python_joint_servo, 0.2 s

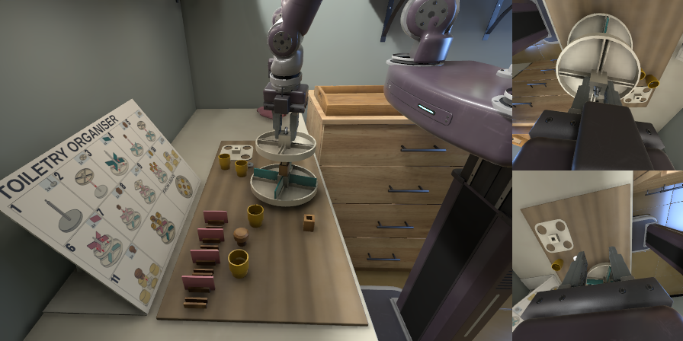R joints 20 41 -7 126 0 21 -110, 389 -307 209, 0 0 -100, -100 0 0, 42. L joints -34 42 8 101 21 27 88, 391 -74 189, -5 -16 -99, 96 -28 0, 29. Torso joints 868. Base. Camera 437 529 449, 5 -85 -52, -100 -4 -2
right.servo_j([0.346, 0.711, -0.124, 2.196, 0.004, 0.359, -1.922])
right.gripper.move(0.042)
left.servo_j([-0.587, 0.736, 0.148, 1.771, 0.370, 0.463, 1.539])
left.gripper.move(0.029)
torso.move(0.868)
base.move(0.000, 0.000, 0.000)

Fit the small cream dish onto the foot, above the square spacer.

left.servo_j([-0.585, 0.790, 0.179, 1.743, 0.422, 0.406, 1.479])
left.gripper.move(0.000)
